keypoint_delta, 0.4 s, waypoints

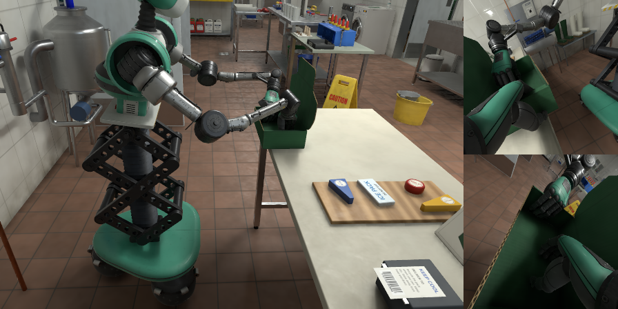R 230 605 1253, 1 100 -1, 15 1 99, 51, tips 14 14 125, 21 80 125, 4 80 125, -13 80 122, -28 81 109. L 162 600 1424, -28 94 -20, -2 20 98, 4, tips 16 -38 122, 20 -58 125, 4 -57 124, -12 -57 120, -27 -61 108. Base. Camera 1402, 2 49 87, 100 -3 0

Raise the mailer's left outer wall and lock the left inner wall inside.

R501520500496497496495502487t502502500i501503501m499497501r500500500l500500500 L521521498466486497466488505t502484495i500511497m500505499r500500500l500499501 B500500500
